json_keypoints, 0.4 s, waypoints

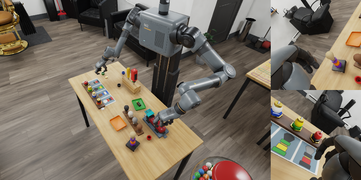R 276 -450 86, 0 1 -100, 94 -35 -1, 23, tips 17 19 108, 26 73 109, 6 44 75, -13 40 67. L 472 368 288, 0 0 -100, -76 65 0, 58, tips 17 -10 124, 27 -84 125, 6 -85 125, -13 -40 66. Base. Camera 987 615 1064, -54 -48 -69, -68 74 1
{"right": {"points": [276.8, -451.6, 205.8, 256.3, -442.9, 85.9, 296.3, -457.7, 85.6], "thumb": [17.1, 19.3, 107.7], "index": [26.3, 72.9, 109.0], "middle": [5.6, 43.9, 74.5], "ring": [-13.1, 39.9, 66.9]}, "left": {"points": [471.9, 367.8, 407.8, 441.9, 392.7, 287.8, 501.6, 342.3, 287.8], "thumb": [16.6, -9.5, 124.0], "index": [26.9, -83.7, 124.8], "middle": [5.6, -84.6, 124.8], "ring": [-13.1, -39.9, 66.2]}, "base": [0.0, 0.0, 0.000]}

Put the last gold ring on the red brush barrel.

{"right": {"points": [276.4, -451.3, 205.9, 255.8, -442.7, 86.1, 296.0, -457.6, 85.8], "thumb": [17.0, 19.2, 107.7], "index": [26.6, 72.9, 109.0], "middle": [5.6, 43.9, 74.6], "ring": [-13.3, 39.9, 66.2]}, "left": {"points": [471.9, 368.1, 408.0, 441.4, 393.0, 288.1, 501.1, 342.4, 287.9], "thumb": [16.6, -9.6, 124.0], "index": [26.9, -83.9, 124.8], "middle": [5.6, -85.1, 124.9], "ring": [-13.3, -40.2, 65.7]}, "base": [13.8, -1.1, -0.173]}
